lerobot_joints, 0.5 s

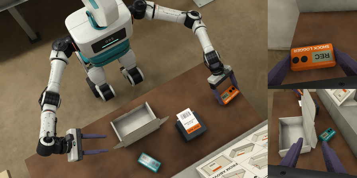R joints 93 35 -32 41 -88 105 -54, 625 -279 206, 29 73 -62, 93 -36 0, 53. L joints 77 52 -62 78 -126 68 34, 706 416 20, 69 13 -71, 17 -98 0, 110. Torso joints 201. Base. Camera 863 -195 1330, -33 13 -93, 50 86 -5
{"right_j1.pos": 93.3, "right_j2.pos": 35.1, "right_j3.pos": -32.3, "right_j4.pos": 41.1, "right_j5.pos": -87.7, "right_j6.pos": 104.6, "right_j7.pos": -54.1, "right_grip.pos": 41, "left_j1.pos": 76.9, "left_j2.pos": 52.0, "left_j3.pos": -61.8, "left_j4.pos": 77.7, "left_j5.pos": -126.0, "left_j6.pos": 67.5, "left_j7.pos": 33.5, "left_grip.pos": 86, "t1.pos": 201.0, "forward.pos": 0.0, "left.pos": 0.0, "turn_left.pos": 0.0}

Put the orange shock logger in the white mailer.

{"right_j1.pos": 93.3, "right_j2.pos": 35.1, "right_j3.pos": -32.3, "right_j4.pos": 41.1, "right_j5.pos": -87.7, "right_j6.pos": 104.6, "right_j7.pos": -54.1, "right_grip.pos": 41, "left_j1.pos": 83.2, "left_j2.pos": 50.1, "left_j3.pos": -60.1, "left_j4.pos": 83.9, "left_j5.pos": -124.2, "left_j6.pos": 77.5, "left_j7.pos": 35.3, "left_grip.pos": 78, "t1.pos": 201.0, "forward.pos": 0.2, "left.pos": 0.1, "turn_left.pos": 0.0}
